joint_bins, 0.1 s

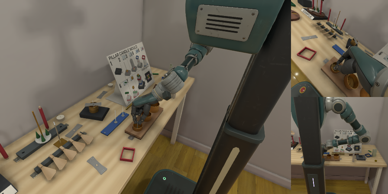R joints 15 43 -88 117 -26 -50 89, 262 16 54, 1 27 -96, 93 34 11, 0, tips 15 39 125, 16 55 126, 6 44 69, -10 41 62, -21 40 56. Torso joints 783. Base. Camera 0 478 530, 38 -75 -55, -87 -48 5

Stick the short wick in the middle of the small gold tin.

128 128 128 128 128 128 128 0 128 128 128 127 130 128 128 128 128 128 128 128 128 128 128 128 128 128 128
